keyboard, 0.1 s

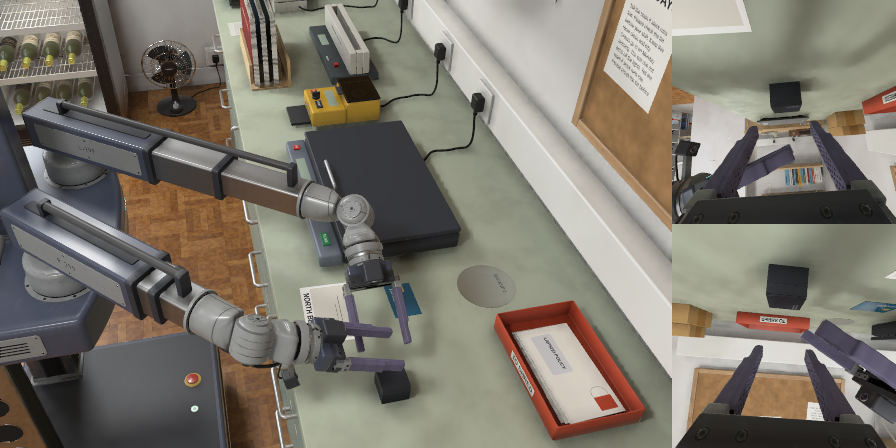R 91 873 686, 91 36 21, -23 0 97, 58. L 84 904 728, 19 49 -85, 97 0 22, 72. Camera 986, 0 66 75, 100 0 0

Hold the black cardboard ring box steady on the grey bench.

R> f5 L> f5
